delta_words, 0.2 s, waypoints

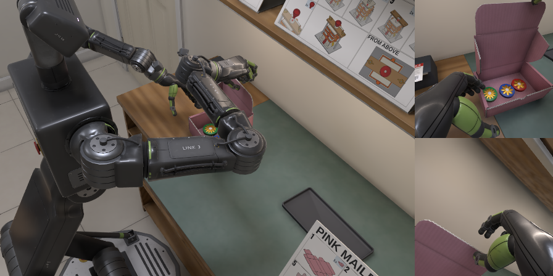R 103 811 1030, 43 87 23, 77 -49 41, 34, tips 15 22 124, 24 71 125, 6 72 125, -10 40 66, -21 39 59. L -80 984 1099, 23 82 -53, -89 -4 -45, 77, tips 15 -1 124, 21 -93 126, 4 -93 126, -12 -94 122, -28 -95 107. Base. Camera 1893, -1 72 70, 100 1 0

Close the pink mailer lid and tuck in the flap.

R down 1 away 4 tipaway 0 open 1t500500500i500500500m500501500l500500500 L right 3 down 8 away 10 tipnear 6 cw 3 tipright 2 open 1t500500500i500501500r500501501l501500500 B500500500
